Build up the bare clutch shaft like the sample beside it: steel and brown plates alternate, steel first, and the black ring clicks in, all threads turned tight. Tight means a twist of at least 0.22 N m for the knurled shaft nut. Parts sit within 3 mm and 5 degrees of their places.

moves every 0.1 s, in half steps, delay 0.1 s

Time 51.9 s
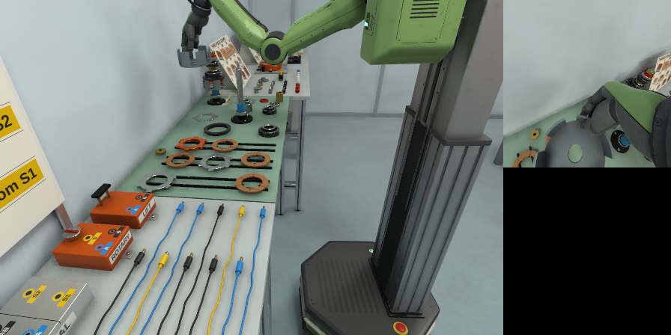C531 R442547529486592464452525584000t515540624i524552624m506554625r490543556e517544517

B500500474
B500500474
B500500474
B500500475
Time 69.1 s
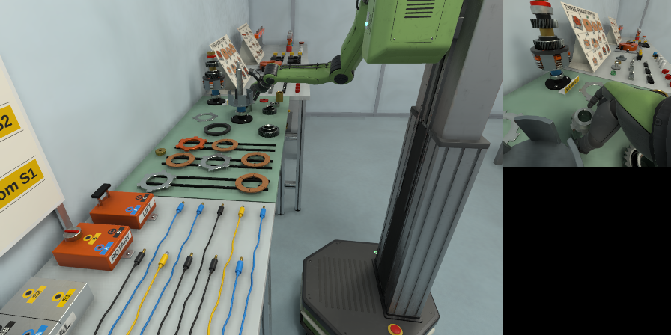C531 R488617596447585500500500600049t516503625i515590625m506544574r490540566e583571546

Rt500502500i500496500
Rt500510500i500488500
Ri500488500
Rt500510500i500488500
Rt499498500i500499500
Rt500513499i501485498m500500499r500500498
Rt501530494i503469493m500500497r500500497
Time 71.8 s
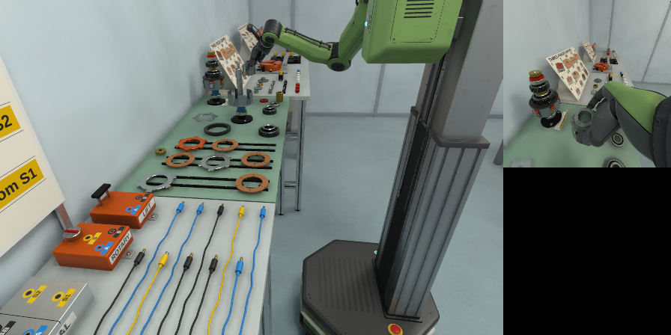C531 R494570593446582520526494596028t514517624i516576625m506545563r490543555e583561557

R514384503505516508500
R503386512503514508500
R481400509500504506500
R452430493494490502500
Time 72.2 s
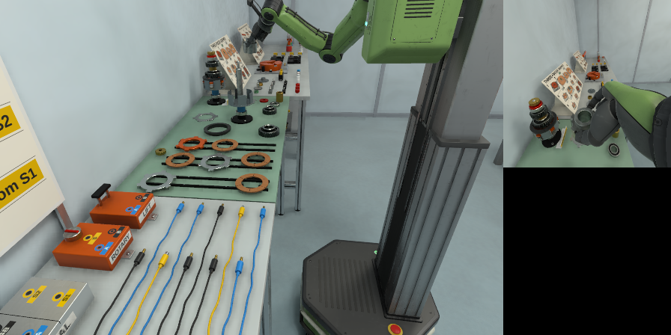C531 R496550594444578528536493593028t516517624i516576625m506545563r490543555e576554561

R440468464492478497500
R446504432492470493500
R466526410493468490500
R482534401495468490500
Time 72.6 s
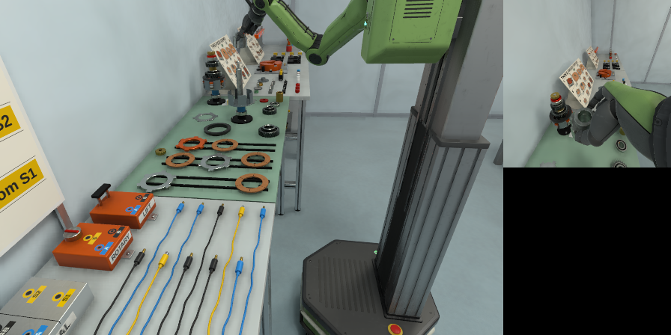C531 R485543588443581517524497597028t517517625i516576625m506545563r490543555e563554557

R494530411495474492500
R500522432496480494500
R501510456496488496500
R501504478498494498500
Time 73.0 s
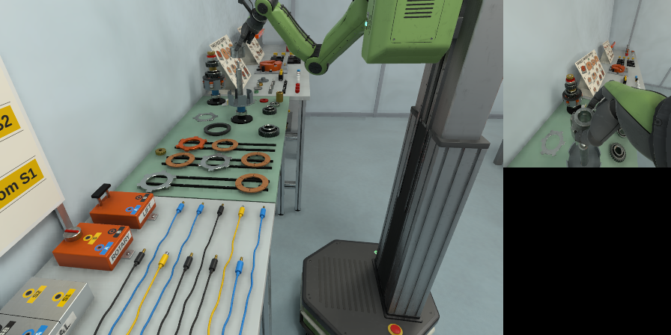C531 R483550570447585503504500600028t517517625i516576625m506545563r490543555e561562548

hold
hold
hold
hold
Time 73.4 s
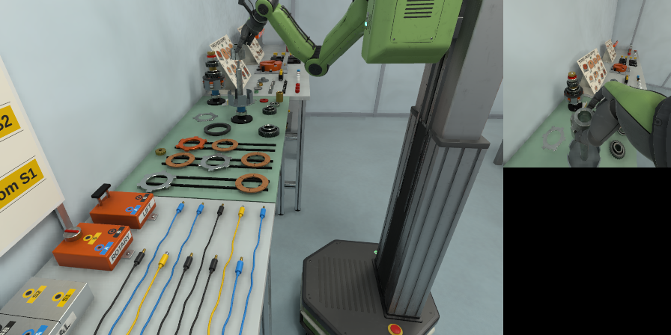C531 R483551568447585501503500600028t517517625i516576625m506545563r490543555e560563547

hold
R500492494
hold
hold
hold
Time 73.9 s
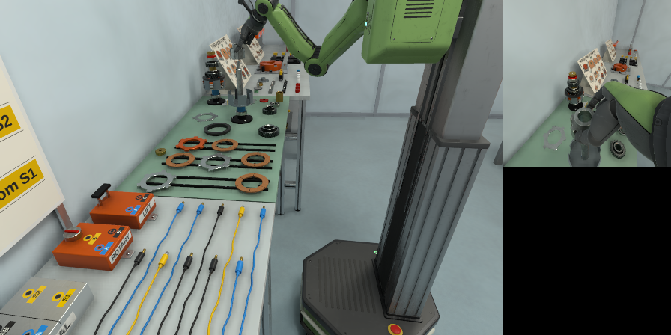C531 R483550568447585501503501600028t517517625i516576625m506545563r490543555e560563547

R502514498498502498500
R502532498496502496500
R502540496
R502532498498500500500
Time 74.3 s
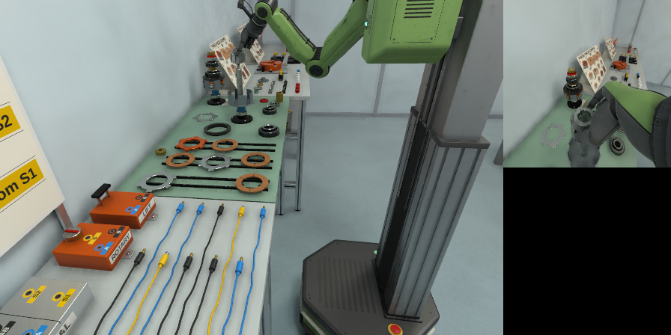C531 R483555568449586500503502600028t517517625i516576625m506545563r490543555e561564546

R502526498500498500500
R502522498
R502524496500498500500
R502528498500498500500
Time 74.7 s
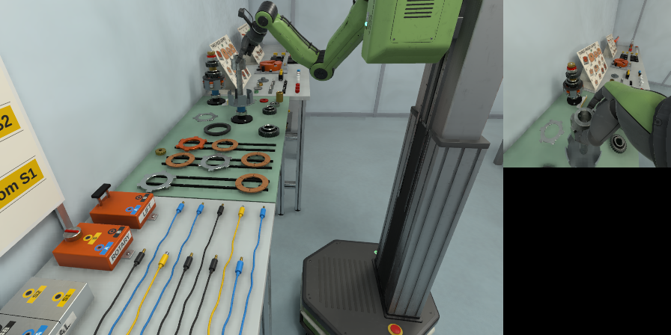C531 R483562568449586499502503600028t517517625i516576625m506545563r490543555e565567545

R502546498500496500500
R500566498500494500500
R502584498500490500500
R502588498500488502500
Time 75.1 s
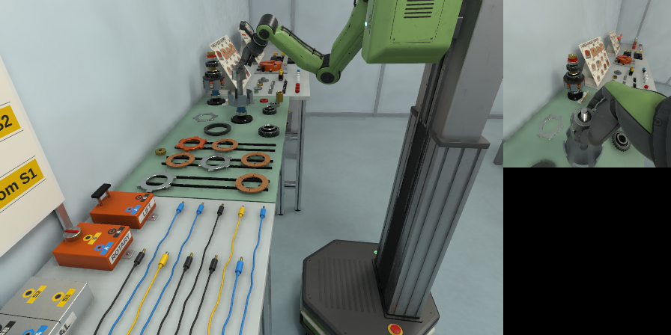C531 R483574568450586497499503600028t517517625i516576625m506545563r490543555e571570544

R502584498500488502500
R502574498500490500500
R502554498500492500500
R502536498500494500500
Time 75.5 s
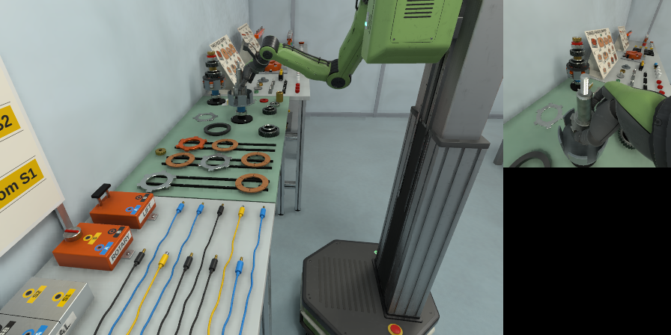C531 R483589568450586494492503600028t518517625i516576625m506545563r490543555e580574541

R500522498
R500516496500498500500t502532491i503468490
R500508496t501511498i501488498
Rt500499500i500501500
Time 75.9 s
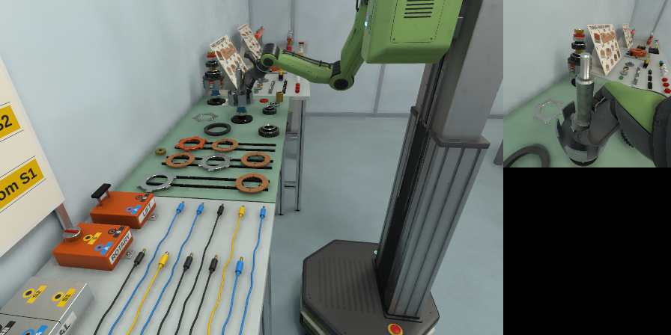C531 R483596568450586492489503599028t518517625i516576625m506545563r490543555e582575540

R502500498500500500500t501498500i500502500
Rt501497500i500503500
R500500498t500497500i500504500
Rt499488499i500512500m500499505r500498505
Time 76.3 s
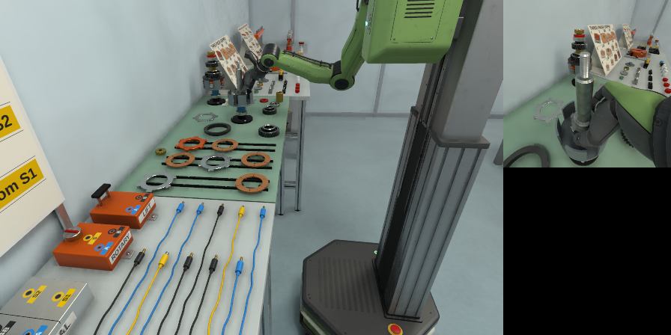C531 R483596568450586492488503599033t518514625i516579625m506545563r490543555e582575540

Rt498492500i499510500m500498507r500497506
Rt498495500i499504500m500499509r500497507
Rm500500506r500499506
Rt498502500m500501505r500500505
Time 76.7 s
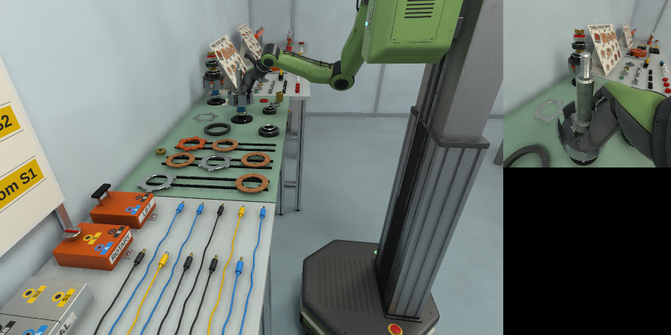C531 R483596568450586492488503599045t517505624i516588625m506543570r490540561e582575540

Rt499501500
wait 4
R500502500
hold
hold
hold
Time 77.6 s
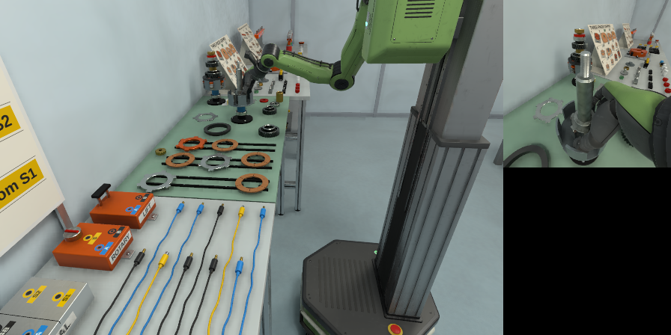C531 R483596568450586492488503599044t515507625i515587625m506544574r490540566e582575540

R510482503502504500500
R524462504502508500500
R544448503502516502500
R560450506502520500500t500495500i500505500
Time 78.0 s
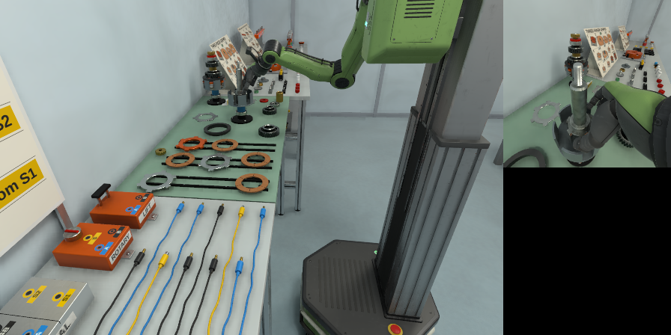C531 R486593568450586494491502600044t515507625i515587625m506544574r490540566e583574541

R564456528506524496500t500490500i500510500
R557464552509528493500
R545472575509530489500
R532476590511530487500
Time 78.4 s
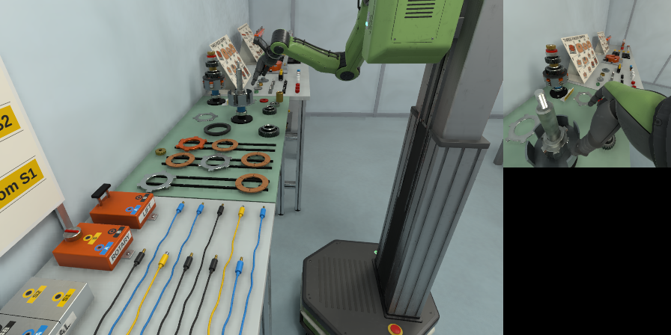C531 R499583576452587507510497599058t515497625i515596625m506544574r490540566e589569549

R524480600509530487500
R521482602507530488500
R519484603505528490500
R517484605503528490500
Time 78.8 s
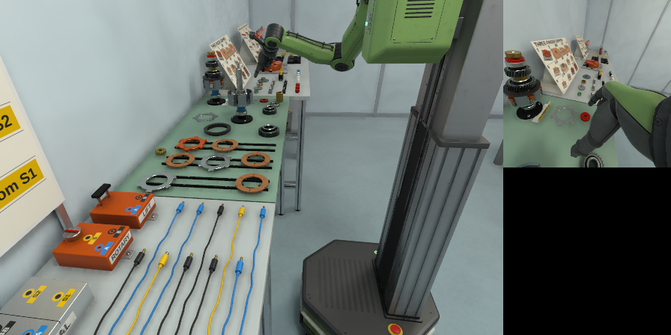C531 R504579596463590521530491595059t515497624i515597625m506544574r490540566e586562557

R517488603501528492500
R518492597498526494500
R517494577496522496500
R514496555496516496500
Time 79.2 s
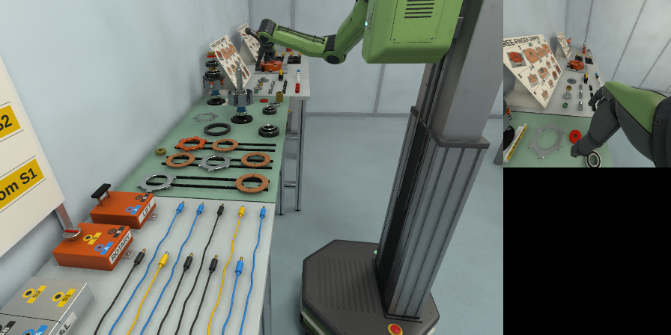C531 R508577617472592526547489588059t515497624i515597625m506544574r490540566e579555561

R510498529498508498500
hold
hold
hold
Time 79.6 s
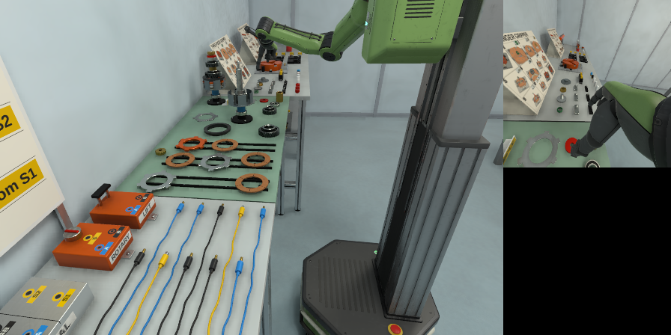C531 R509577622475593526552490585059t515497624i515597625m506544574r490540566e576553563

B500500501
B500500509
B500500522
R498500498 B500500539
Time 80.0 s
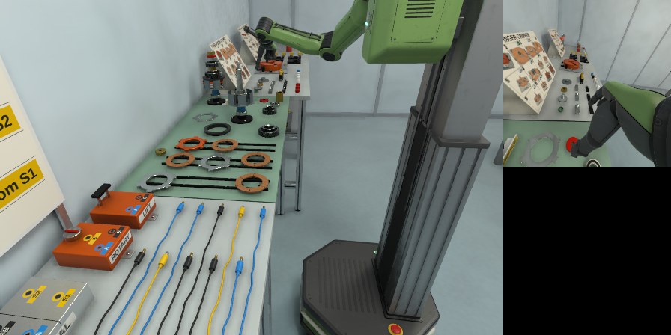C531 R507577621475593526550490586059t515497624i515597625m506544574r490540566e576553563

R496500496 B500500553
B500500564
B500500571
R500498498500500500500 B500500574
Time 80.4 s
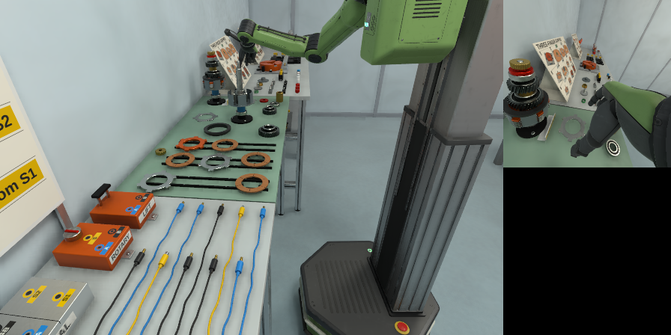C531 R481577604471593521536490593059t515497624i515597625m506544574r490540566e560553558

B500500574
B500500571
B500500564
R500500500 B500500551
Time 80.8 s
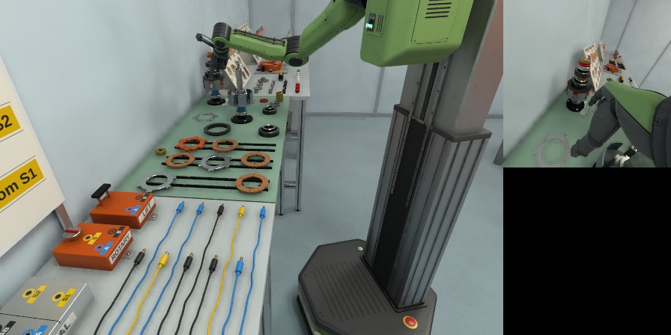C531 R452577575467593515516490598059t515497624i515597625m506544574r490540566e539553547

B500500537
B500500521
R502500502
R502500504
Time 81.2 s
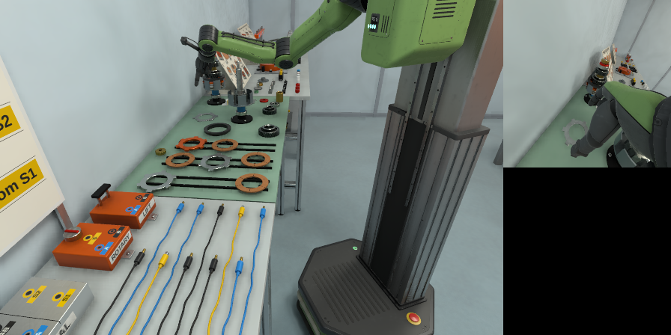C531 R441577560466593512507490599059t515497624i515597625m506544574r490540566e528553539

hold
R500500500
hold
hold
R505516510502498496500
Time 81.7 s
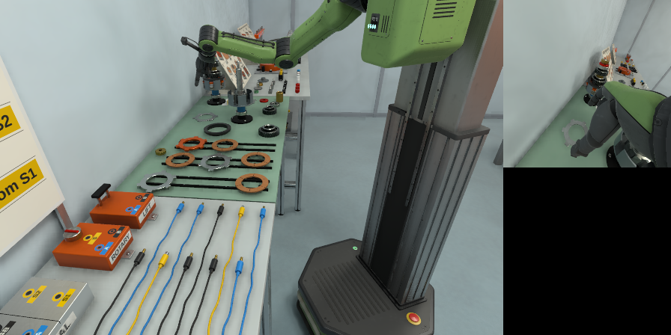C531 R441577561466593512507490599059t515497624i515597625m506544574r490540566e528553539

R513536521505496492500
R520560535507496490500
R521572545505498492500
R521582551500504494500
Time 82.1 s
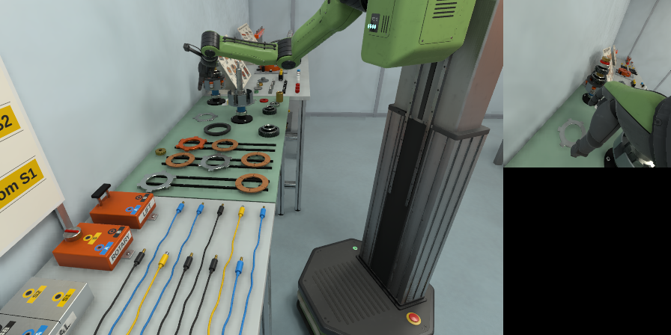C531 R444584565470594514505487599059t515497624i515597625m506544574r490540566e531554540

R519584553496512500500
R513586549492518505500
R509582543489520509500
R502566530489516509500
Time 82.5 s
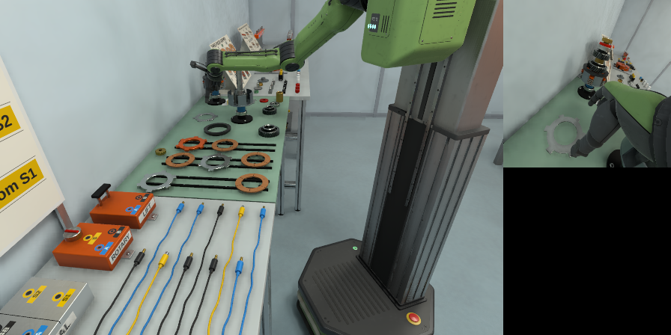C531 R448602576472595514512489599059t515497624i515597625m506544574r490540566e533556539

R495546518491508507500
R494522506
hold
hold
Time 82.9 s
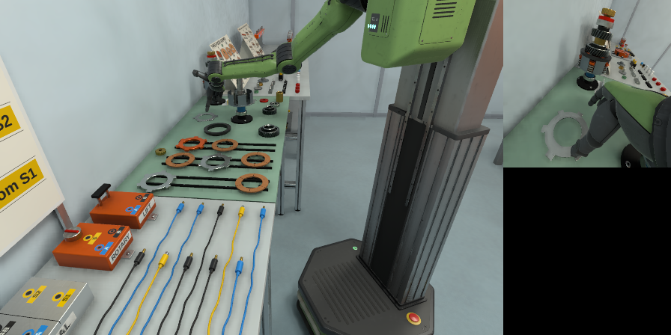C531 R447612580468594510519496598059t515497624i515597625m506544574r490540566e530557536

hold
hold
hold
R500500502
hold
